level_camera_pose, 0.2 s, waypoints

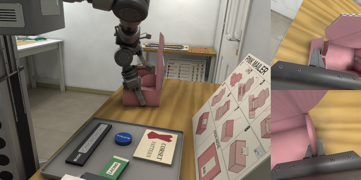R 41 359 823, 41 91 -2, -4 0 -100, 9. L 61 276 1131, 46 87 -18, -11 -15 -98, 0. Base. Camera 383, 1 35 94, 100 -3 0
R510590456541591498496500400009 L515569533546587482489485402000 B500500500

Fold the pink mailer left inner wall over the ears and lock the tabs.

R510591456542591499497500400000 L515569532546587481489485402000
